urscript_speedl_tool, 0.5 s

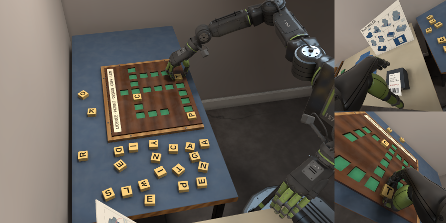R 54 981 1204, 0 100 0, -98 0 -20, 33, tips 15 23 124, 24 71 126, 6 71 125, -10 42 56, -22 42 51. L 330 794 477, -1 100 0, 85 1 53, 96, tips 15 12 123, 21 -106 124, 4 -106 125, -13 -107 122, -28 -104 102. Base. Camera 1016, 0 71 70, 100 0 0

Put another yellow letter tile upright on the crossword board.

speedl(in_tool([0.055, 0.081, -0.066, 0.00, 0.00, 0.01]), a=5) # right
rq_move(143) # right
set_thumb([0.000, -0.006, 0.000]) # right
set_index([0.000, 0.003, 0.001]) # right
set_middle([0.000, 0.006, 0.000]) # right
set_ring([0.001, -0.004, 0.012]) # right
set_little([0.001, -0.004, 0.009]) # right
speedl(in_tool([0.000, 0.001, 0.000, 0.00, 0.00, 0.00]), a=5) # left
rq_move(0) # left
set_thumb([0.000, 0.000, 0.000]) # left
set_index([0.000, 0.000, 0.000]) # left
set_middle([0.000, 0.000, 0.000]) # left
set_ring([0.000, 0.000, 0.000]) # left
set_little([0.000, 0.000, 0.000]) # left
set_base([0.000, 0.000, 0.000])
